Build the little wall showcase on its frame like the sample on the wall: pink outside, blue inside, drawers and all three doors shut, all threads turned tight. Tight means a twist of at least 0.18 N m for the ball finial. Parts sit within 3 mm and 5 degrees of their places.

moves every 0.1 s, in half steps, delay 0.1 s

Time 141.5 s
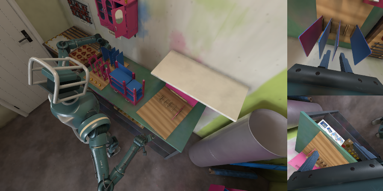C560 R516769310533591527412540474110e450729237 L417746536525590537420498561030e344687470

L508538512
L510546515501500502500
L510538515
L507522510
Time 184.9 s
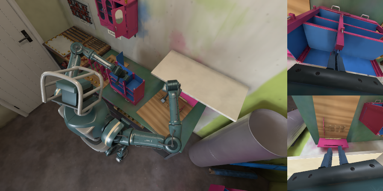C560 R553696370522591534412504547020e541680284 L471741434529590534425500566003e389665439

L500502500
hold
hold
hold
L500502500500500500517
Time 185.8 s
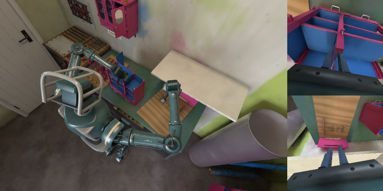C560 R553696370522591534412504547020e541680284 L471742434529590534425500566020e390666439

L489466487
L474448492498500501508e465470491
L457444509494500502500
L440454534491498503500
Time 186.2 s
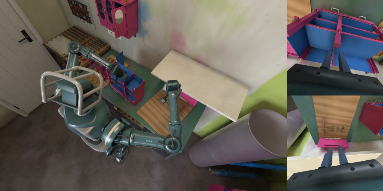C560 R553696370522591534412504547020e541680284 L468734432529590533425500566027e386662438

L433472562487496505500
L427488576485496505500
L427496581485496505500e417530504
L422502580486496507500e427526498
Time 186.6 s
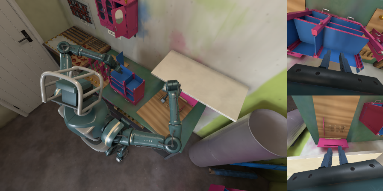C560 R553696370522591534412504547020e541680284 L451729448525594523423505563028e363666440

L421504577484494510500
L418510575486494514500
L418516573486494515500
L417520572486492515500e471520497
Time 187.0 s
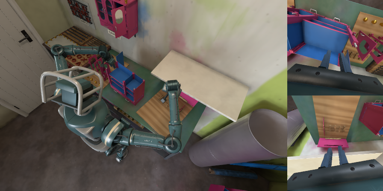C560 R553696370522591534412504547020e541680284 L435730462517597515420505560028e353671439

L415524570487492517500e480512497
L414522568489492517500
L414522568491494516500
L415520570492496513500
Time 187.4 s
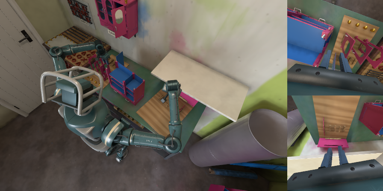C560 R553697370522591534412504547020e541680284 L417735478505600506416501555028e348675439

L415518570495498510500
L415516570496502506500
L415514570497504503500
L415512572499504503500
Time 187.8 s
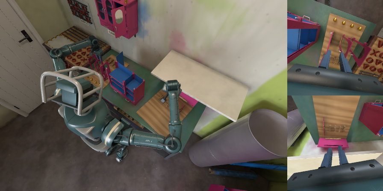C560 R553696370522591534412504547020e541680284 L398739493499600501417499555028e345680439

L416510574500506500500
L417510572502508499500
L420512568502508499500
L438520554502506499500
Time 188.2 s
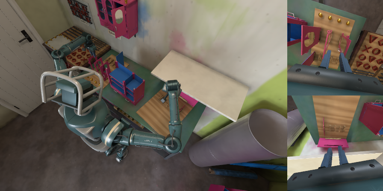C560 R553696370522591534412504547020e541680284 L380741508499600500419499559028e346684440

L468534530
L491532512
hold
L502502499
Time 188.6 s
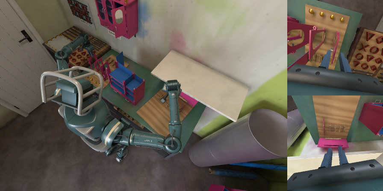C560 R553696370522591534412504547020e541680284 L373747514499600501420499560028e349687442

L500500500
hold
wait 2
L499520498
L499540498e497508497
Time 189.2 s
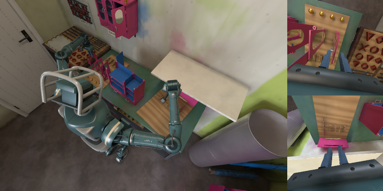C560 R553696370522591534412504547020e541680284 L373747514499600501420499560028e349687442

L498546501
L500540500
L500524500
hold
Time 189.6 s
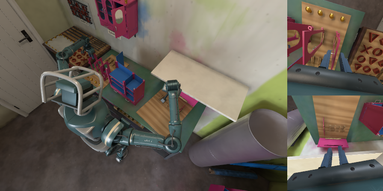C560 R553696370522591534412504547020e541680284 L373756514499600501420499560028e349690443

hold
L500498500501502497472
L500500500
L500500500500500500500
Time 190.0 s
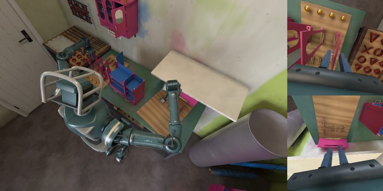C560 R553696370522591534412504547020e541680284 L373757514500600502421499561018e348690442

hold
hold
hold
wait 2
L500476500
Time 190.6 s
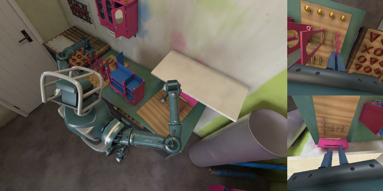C560 R553696370522591534412504547020e541680284 L373757514500600502421499561004e349690442

L499452498
L498430494500504500500
L494422483499508503500
L484422465498520505500e466468480
